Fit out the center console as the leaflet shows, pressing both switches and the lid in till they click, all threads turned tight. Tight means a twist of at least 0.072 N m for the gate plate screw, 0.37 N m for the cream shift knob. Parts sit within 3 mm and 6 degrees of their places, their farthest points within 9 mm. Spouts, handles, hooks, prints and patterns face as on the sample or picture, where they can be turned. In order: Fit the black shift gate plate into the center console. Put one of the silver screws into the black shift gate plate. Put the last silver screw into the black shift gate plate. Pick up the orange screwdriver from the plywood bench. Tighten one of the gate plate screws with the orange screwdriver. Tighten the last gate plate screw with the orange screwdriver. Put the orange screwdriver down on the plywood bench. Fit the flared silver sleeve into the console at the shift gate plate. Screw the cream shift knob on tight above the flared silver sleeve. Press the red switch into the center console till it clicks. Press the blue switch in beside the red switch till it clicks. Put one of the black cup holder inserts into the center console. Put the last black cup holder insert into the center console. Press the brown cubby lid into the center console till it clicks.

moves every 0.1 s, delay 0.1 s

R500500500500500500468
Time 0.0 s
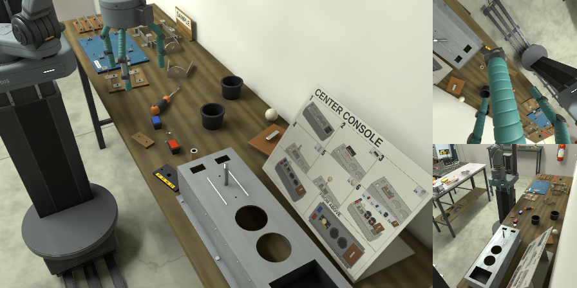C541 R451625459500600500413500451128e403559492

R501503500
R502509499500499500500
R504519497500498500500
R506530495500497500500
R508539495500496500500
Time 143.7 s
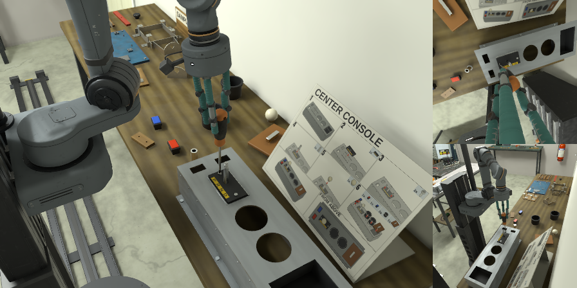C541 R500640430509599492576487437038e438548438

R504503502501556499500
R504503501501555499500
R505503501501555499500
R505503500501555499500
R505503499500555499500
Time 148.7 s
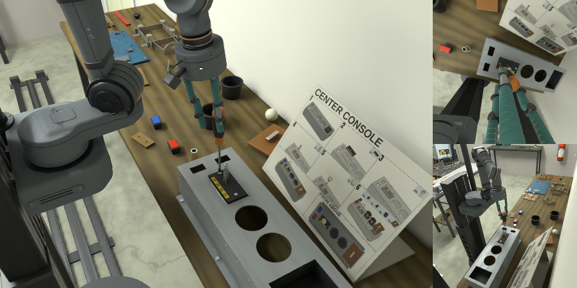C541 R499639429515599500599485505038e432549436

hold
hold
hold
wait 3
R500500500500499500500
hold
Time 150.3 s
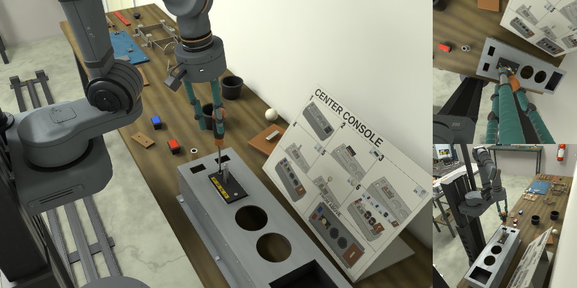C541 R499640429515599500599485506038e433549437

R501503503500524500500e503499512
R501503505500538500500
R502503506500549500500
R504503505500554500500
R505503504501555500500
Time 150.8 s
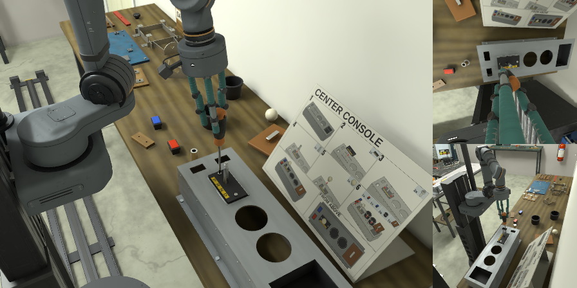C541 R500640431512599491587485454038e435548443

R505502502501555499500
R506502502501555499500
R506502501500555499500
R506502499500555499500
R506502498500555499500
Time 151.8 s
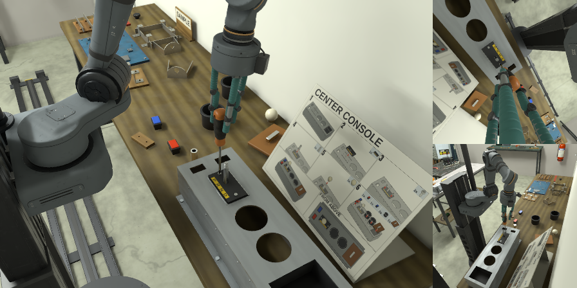C541 R506640431486599493417485446038e459552442

R499500502500479500500
R499500505
hold
hold
hold
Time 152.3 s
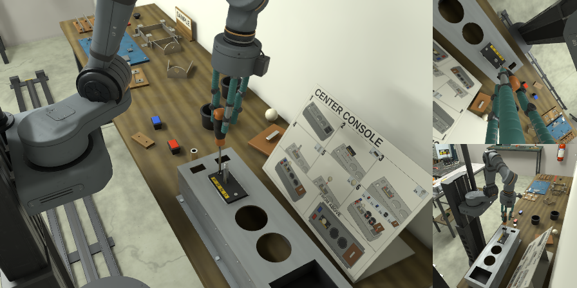C541 R506640431486599492416484448038e459552441

hold
hold
hold
hold
hold
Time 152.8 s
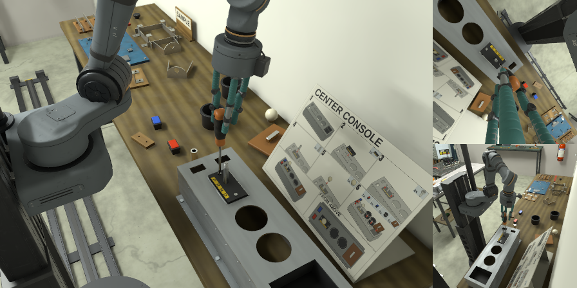C541 R506640431486599493416484448038e459552441

hold
hold
hold
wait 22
Re500496494
Re500495490
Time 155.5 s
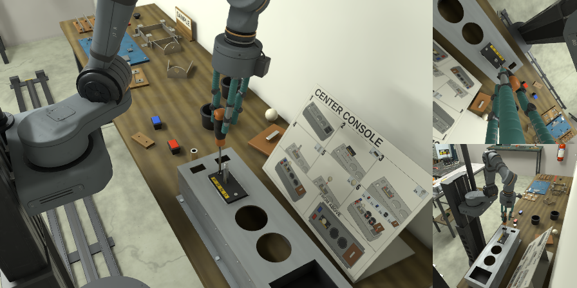C541 R506640431486599493416484448038e459552441

Re501496489
Re501497489
R500500500e500497489
Re500498488
Re501498488
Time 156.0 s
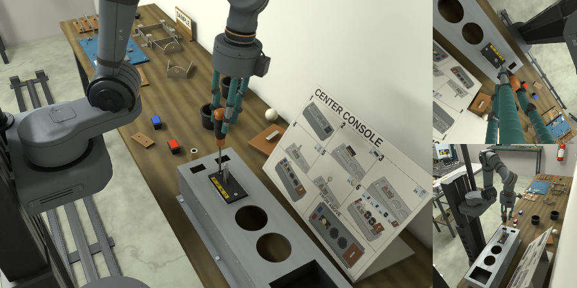C541 R506640431486599493416484448038e460550436

Re501499487
Re501499487
Re501499487
Re502499486
Re503500485
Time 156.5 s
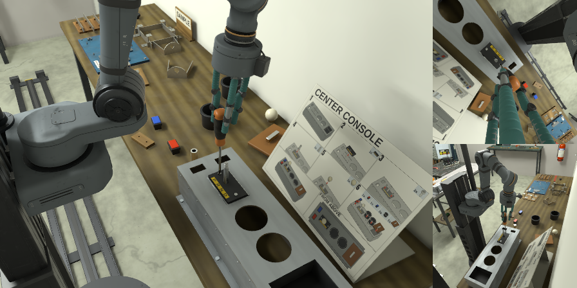C541 R506640431486599493416484448038e460549429

Re503500485
Re503500486
Re503500486
R501499500e503500487
R501494500e501500492
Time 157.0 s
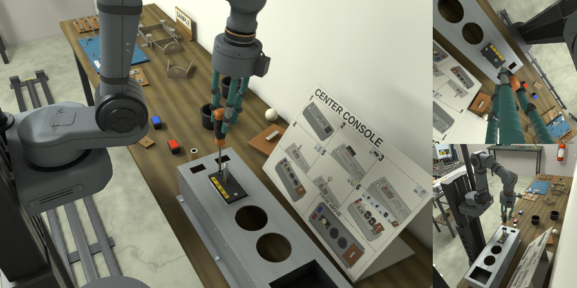C541 R506640431486599493416484448038e462549421

R500488501501499501500
R496486506508495505500
R493488513515491510500
R488493525520489513500
R482497538520489513500
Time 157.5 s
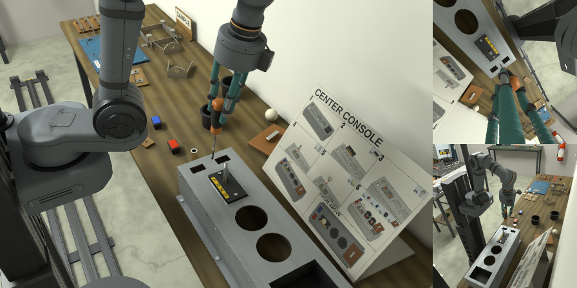C541 R504634435476597506423485437038e464550417

R477497547518491511500
R475497551516493509500
R474498551517493510500
R475498549520493511500
R476498549522493511500
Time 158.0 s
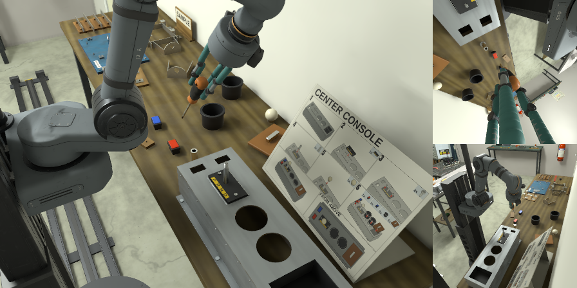C541 R490633461453583531438494422038e471552420

R476497549522494511500
R475497550522495512500
R475497550522496511500
R476497549521498511500
R477496549520500510500
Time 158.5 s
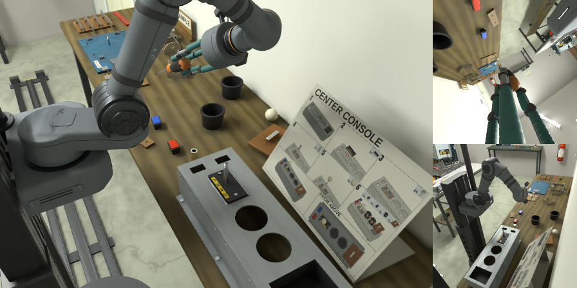C541 R476632488434552554445516418038e482557428

R477495549520501510500
R477494549519503509500
R478493549518505509500
R478491550518505508500
R479489550516507507500
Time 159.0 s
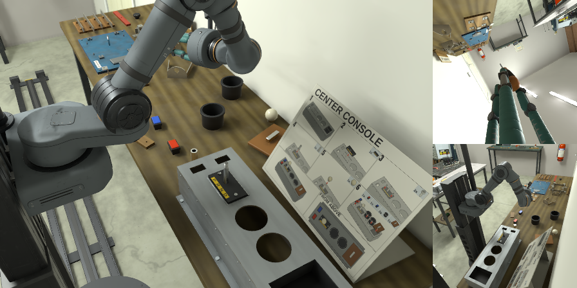C541 R464628515430516569438533429038e489565444

R479488549514508507500
R480486548513509507500
R481485548512511506500
R481484549511512505500
R481484549509512504500
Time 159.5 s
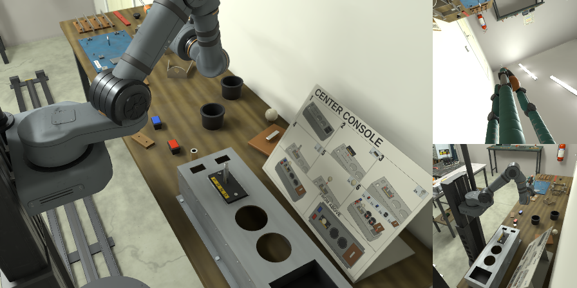C541 R453621542443489581423541451038e485572466

R482487549507514503500
R482492549506515502500
R483501550504518501500
R485512548502521500500
R488527539499522497500e450521541
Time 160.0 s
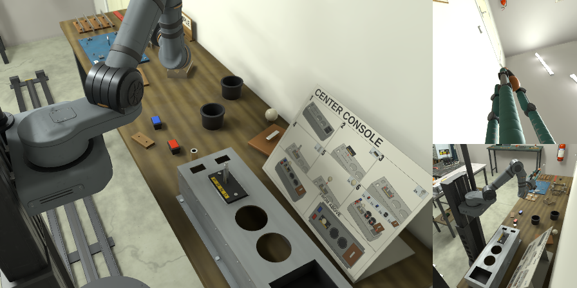C541 R444618569469477592411542481038e466576488

R492541529497523495500
R497549516494522493500
R498553505491520491500
R498553492489519489500
R498551481488518488500
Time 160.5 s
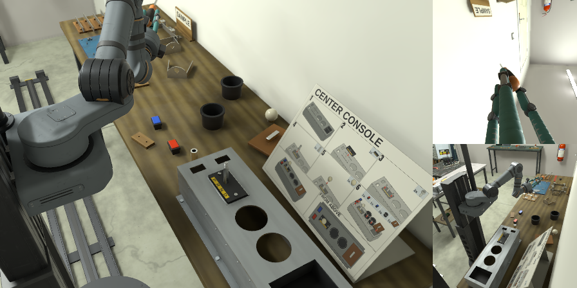C541 R441642580506487599417554512038e440591509

R498547472487516488500
R498543465486515487500
R497538461487513487500
R497535458488511487500
R498535458488510487500
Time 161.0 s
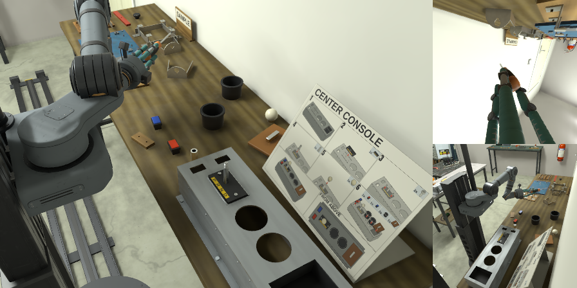C541 R441665562532505595438577517038e414607517

R499536459487509486500
R499536464485510484500
R499536470483510482500
R499535479483509481500
R500534488484508482500
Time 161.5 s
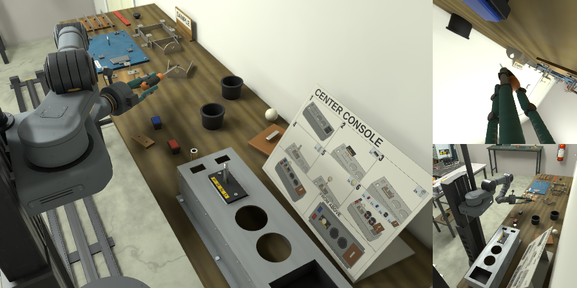C541 R440685543551515585468595502038e392631521

R501531494486506486500
R501527498489504490500
R501520499493502495500
R501514499
R501510500e507506497
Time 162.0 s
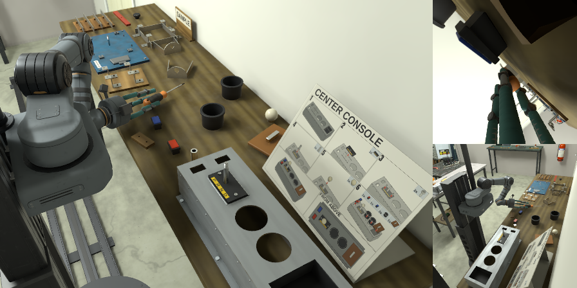C541 R441699541562519577488598486038e393638520

R501508500500500500500e506506497
R499505500e503504497
hold
hold
hold
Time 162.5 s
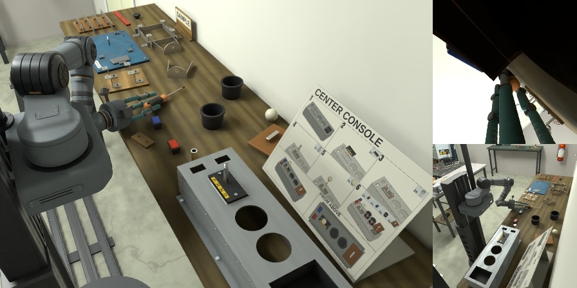C541 R441702541561519577488598486038e395640519

hold
hold
R500499500500500500511
hold
hold
hold
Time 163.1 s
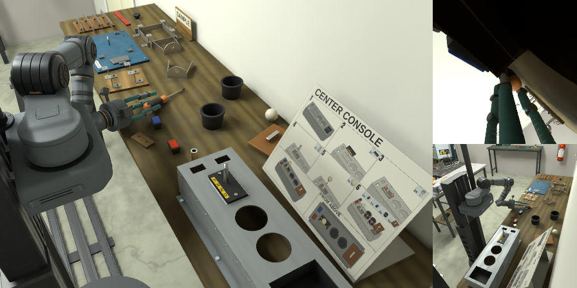C541 R441702541561519577487598486046e395640519

hold
hold
hold
R500494500
R500486500
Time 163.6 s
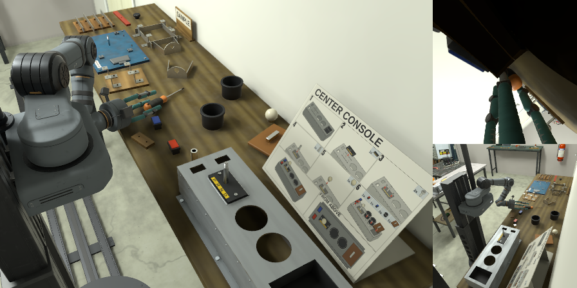C541 R441702541561519577488598486049e395640519

R500475501501500501500e503477505
R500467505501499504489
R499472515504497513500
R499481526507496521500
R498488531508495525500e545452490
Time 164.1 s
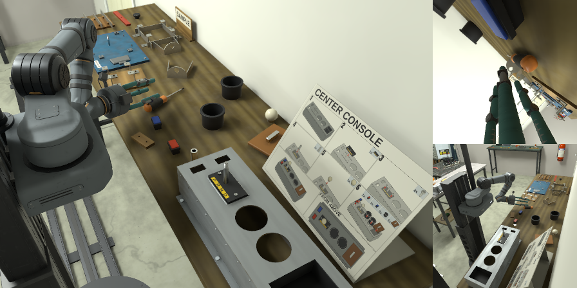C541 R440689544558523578478597487045e399625522

R496492532508493526500e549457483
R494494530508492526500e543466485
R495496529508492527500
R495494528508491526500
R495489525508489526500
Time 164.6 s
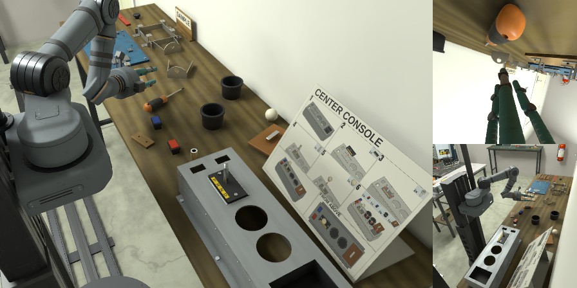C541 R438685558537534586440579495038e421604517

R496483519507488526500
R497478514506487525500
R498474507505485525500
R500471499504483524500
R505470485501481521500
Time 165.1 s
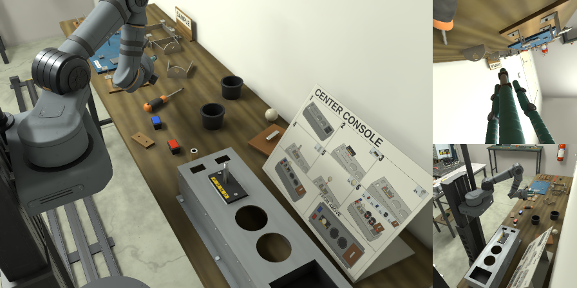C541 R436674569498532595409539484038e445593509

R508471472498480518500
R511477461495481513500
R513486453492483509500
R516494449490485505500
R518500449489488501500
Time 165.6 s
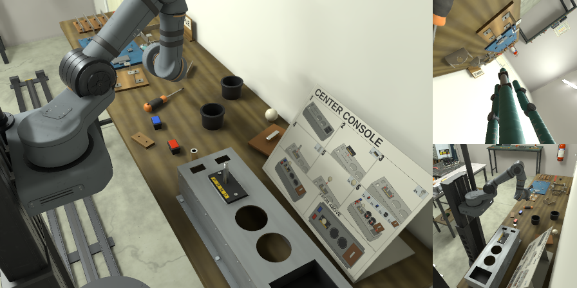C541 R440661553459532585412510454038e470578488

R519504450489490499500
R520507450488492498500
R521509451488494497500
R522510451488495496500
R523511452488496495500
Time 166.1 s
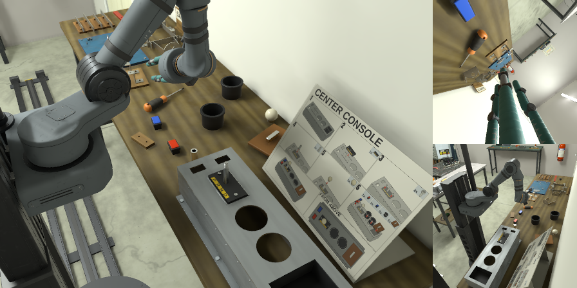C541 R451662525447550569420500439038e479568468

R524511452487496494500
R525511452487497494500
R526510452488499493500
R526510453488500493500
R526509452488500493500
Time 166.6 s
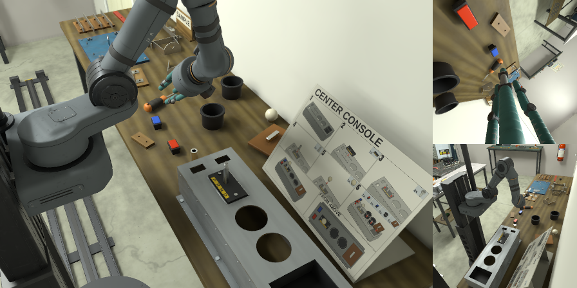C541 R464668499451569554423495436038e481562452

R527508453488500493500
R527507453487501492500
R525506456488501492500
R522505461490501493500
R517504471493501495500
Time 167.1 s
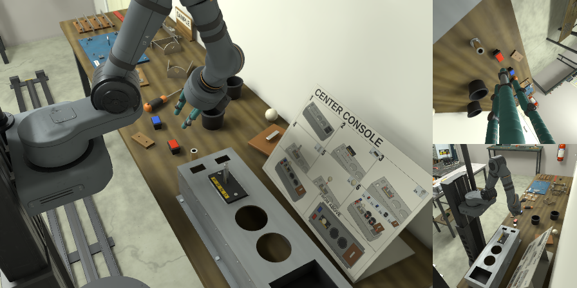C541 R478671474463585538421492439038e478557440

R512502482495501497500
R506501492
hold
hold
B500503500
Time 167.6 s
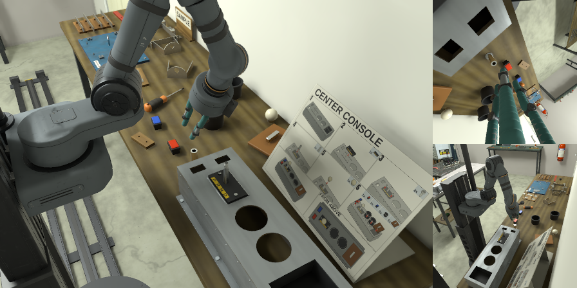C541 R484672465468589532420492441038e477556437

B500513500
B500527501
B500540501
B500550501
B500557501
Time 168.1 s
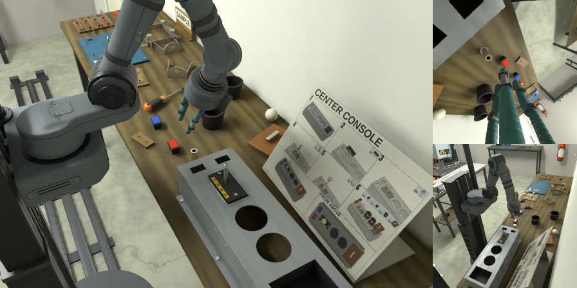C541 R479672474467589532420492441038e472556446

B500560501
B500559501
B501556501
B501549501
B500538501
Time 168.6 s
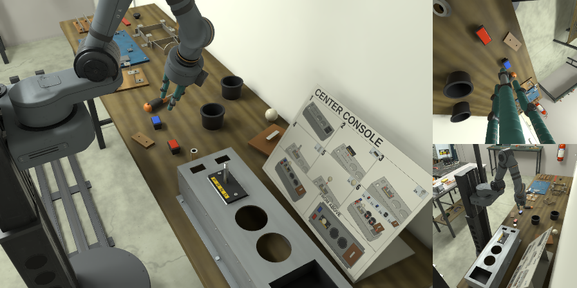C541 R463672504467589532420492440038e457556475

B500526501
B500512501
hold
hold
hold
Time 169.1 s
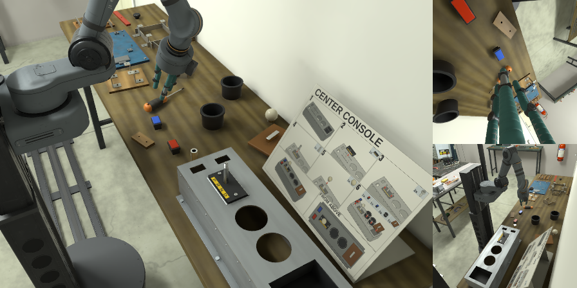C541 R457672515467589531420492440038e451556486

hold
hold
hold
hold
R503501495499500499500
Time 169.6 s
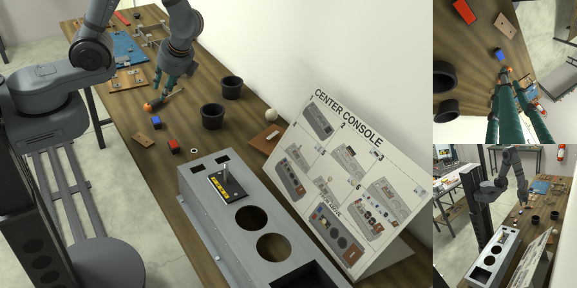C541 R457672514467589532420492440038e451556486

R506503488498501498500
R512507477495501497500
R517510467493502495500
R521511461492502493500
R522512457491502493500
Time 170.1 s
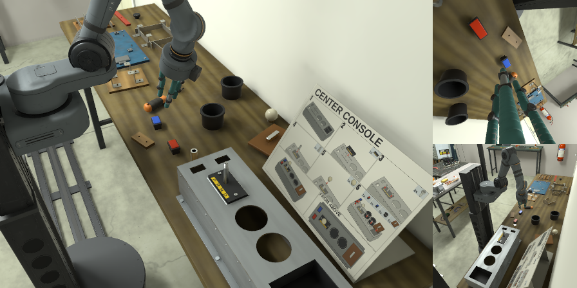C541 R462675505472592526419492442038e452556483

R523513455491502493500
R523513456492502493500
R523513456493502494500
R522514456493503494500
R521515460492503492500
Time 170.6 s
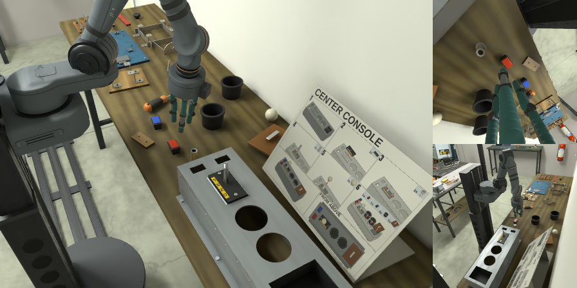C541 R475682481485598514416495446038e457558473

R518514466491503491500
R511512478491503492500
R506509490493503494500
R502505498
hold
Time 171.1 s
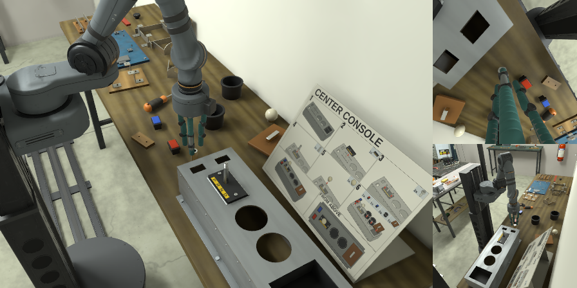C541 R483689466499600501412499452038e461561469

hold
hold
R500504502499500499500
R501508504
R501510503
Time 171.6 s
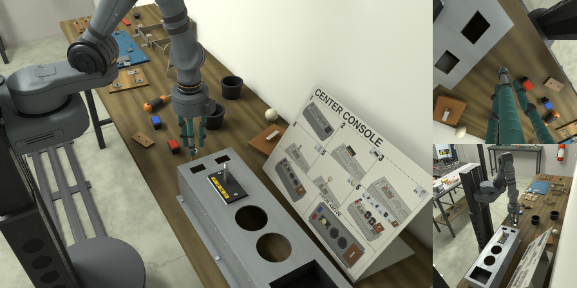C541 R483690466500600500412500452038e462561470

R501511501
R500513500
R500512500
R500510500
R500508500500500500477
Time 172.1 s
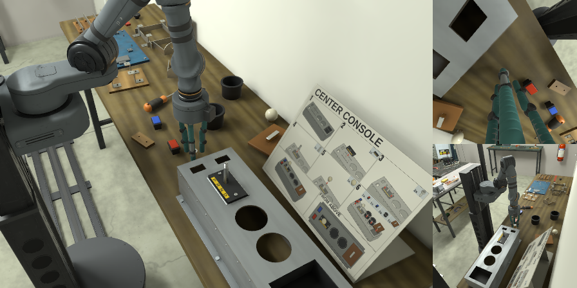C541 R483697467500600500412500452038e467566470

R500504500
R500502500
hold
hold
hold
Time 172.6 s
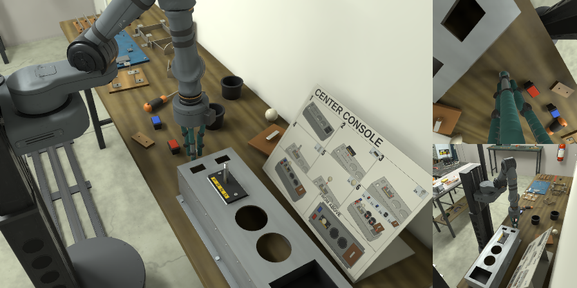C541 R483699467500600500412500452021e469568469

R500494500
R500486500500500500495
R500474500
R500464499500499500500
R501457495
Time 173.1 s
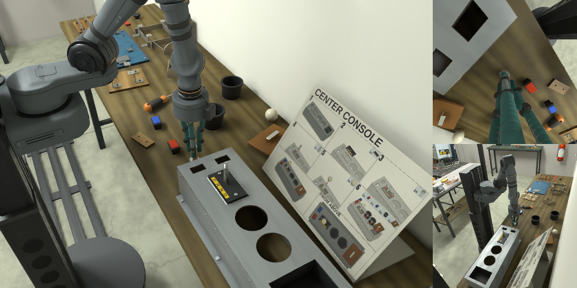C541 R484693467501600499412500452020e464563470

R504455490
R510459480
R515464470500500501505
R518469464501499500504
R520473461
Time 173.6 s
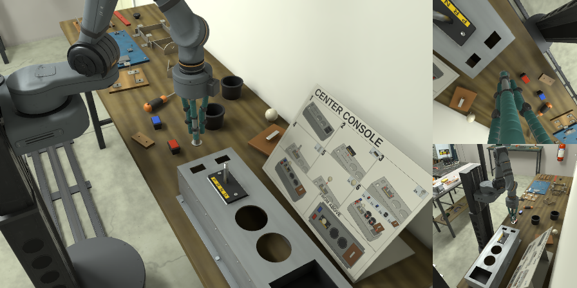C541 R487670459501600499413500451020e448553468

R521476460500500500500
R521478459
R521479458
R521480458
R520484460
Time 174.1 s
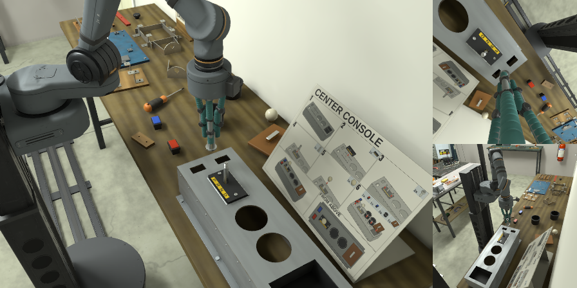C541 R499656437501600500413500451019e450554455

R517488465
R512495477
R507501488
R503502495499501500500
R501501499
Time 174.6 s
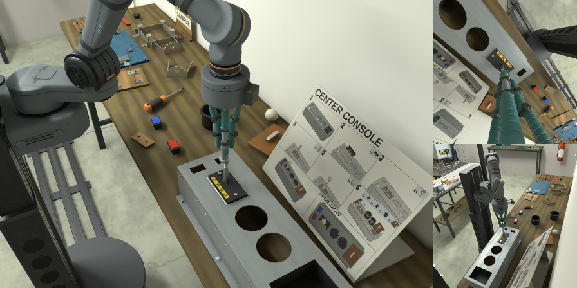C541 R506652422500600500413500451019e456557445

hold
hold
R500503500501500499500
R500507501501500498500
R500509500
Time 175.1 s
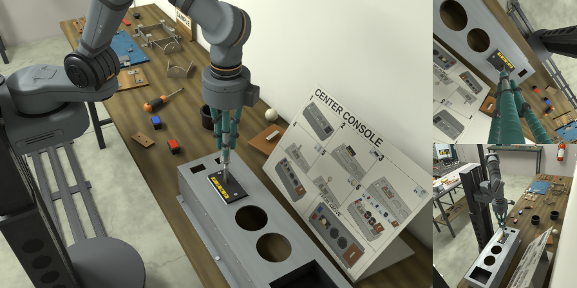C541 R507652422501600500413501451019e456557445

R500509500
R501509500
R501509500
R500512500
R500515500
